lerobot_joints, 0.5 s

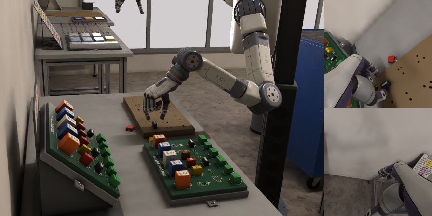R joints 114 27 -97 92 -102 78 -112, 614 -64 327, 0 0 -100, 100 0 0, 96, tips 15 -12 123, 21 106 124, 4 106 125, -13 107 122, -28 104 102. L joints -17 35 47 114 41 -83 0, 364 577 63, -1 3 -100, -93 -37 0, 18, tips 15 -23 125, 15 -70 126, 6 -43 74, -10 -40 66, -21 -40 59. Torso joints 726. Base. Camera 149 1815 554, 14 -93 -35, -99 -17 4
{"right_j1.pos": 114.0, "right_j2.pos": 26.6, "right_j3.pos": -97.0, "right_j4.pos": 92.2, "right_j5.pos": -102.4, "right_j6.pos": 77.8, "right_j7.pos": -112.3, "right_grip.pos": 100, "right_thumb_x.pos": 14.9, "right_thumb_y.pos": -12.0, "right_thumb_z.pos": 123.1, "right_index_x.pos": 21.1, "right_index_y.pos": 105.6, "right_index_z.pos": 124.2, "right_middle_x.pos": 3.9, "right_middle_y.pos": 106.3, "right_middle_z.pos": 125.3, "right_ring_x.pos": -12.5, "right_ring_y.pos": 106.7, "right_ring_z.pos": 121.6, "right_little_x.pos": -28.1, "right_little_y.pos": 104.4, "right_little_z.pos": 102.2, "left_j1.pos": -17.1, "left_j2.pos": 34.8, "left_j3.pos": 47.0, "left_j4.pos": 114.4, "left_j5.pos": 40.9, "left_j6.pos": -83.1, "left_j7.pos": -0.3, "left_grip.pos": 19, "left_thumb_x.pos": 14.8, "left_thumb_y.pos": -23.3, "left_thumb_z.pos": 124.6, "left_index_x.pos": 15.1, "left_index_y.pos": -70.3, "left_index_z.pos": 125.5, "left_middle_x.pos": 6.3, "left_middle_y.pos": -43.2, "left_middle_z.pos": 74.4, "left_ring_x.pos": -9.8, "left_ring_y.pos": -40.3, "left_ring_z.pos": 66.2, "left_little_x.pos": -21.2, "left_little_y.pos": -39.5, "left_little_z.pos": 59.2, "t1.pos": 726.0, "forward.pos": 0.0, "left.pos": 0.0, "turn_left.pos": 0.0}

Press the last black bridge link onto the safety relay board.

{"right_j1.pos": 114.0, "right_j2.pos": 26.7, "right_j3.pos": -97.0, "right_j4.pos": 92.2, "right_j5.pos": -102.4, "right_j6.pos": 77.8, "right_j7.pos": -112.3, "right_grip.pos": 100, "right_thumb_x.pos": 14.9, "right_thumb_y.pos": -12.0, "right_thumb_z.pos": 123.1, "right_index_x.pos": 21.1, "right_index_y.pos": 105.6, "right_index_z.pos": 124.2, "right_middle_x.pos": 3.9, "right_middle_y.pos": 106.3, "right_middle_z.pos": 125.3, "right_ring_x.pos": -12.6, "right_ring_y.pos": 106.7, "right_ring_z.pos": 121.6, "right_little_x.pos": -28.1, "right_little_y.pos": 104.3, "right_little_z.pos": 102.2, "left_j1.pos": -16.5, "left_j2.pos": 33.7, "left_j3.pos": 47.0, "left_j4.pos": 114.2, "left_j5.pos": 39.5, "left_j6.pos": -83.3, "left_j7.pos": 2.4, "left_grip.pos": 19, "left_thumb_x.pos": 14.7, "left_thumb_y.pos": -23.4, "left_thumb_z.pos": 124.6, "left_index_x.pos": 14.9, "left_index_y.pos": -70.8, "left_index_z.pos": 125.6, "left_middle_x.pos": 6.2, "left_middle_y.pos": -43.3, "left_middle_z.pos": 74.6, "left_ring_x.pos": -9.8, "left_ring_y.pos": -40.6, "left_ring_z.pos": 65.6, "left_little_x.pos": -20.9, "left_little_y.pos": -39.5, "left_little_z.pos": 59.3, "t1.pos": 726.0, "forward.pos": 0.0, "left.pos": 0.1, "turn_left.pos": 0.0}
